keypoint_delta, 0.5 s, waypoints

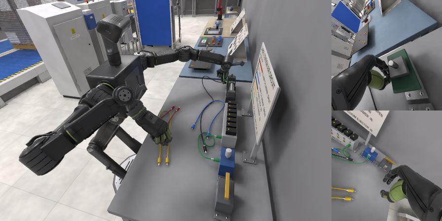R -61 502 464, 0 100 0, 93 0 -37, 24, tips 16 27 124, 24 66 125, 6 66 125, -10 40 66, -21 39 59. L 393 691 1207, -1 100 -7, -7 -8 -99, 8, tips 13 -36 123, 24 -58 126, 7 -60 125, -10 -43 56, -22 -42 51. Base. Camera 749, -5 61 79, 100 8 0

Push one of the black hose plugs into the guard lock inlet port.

R501500500505500499496501502t500500500i500500500m501501500r500500500l500500500 L504500479512502526511497511t509459476i494525488m498524487r500500500l500500501 B500500500
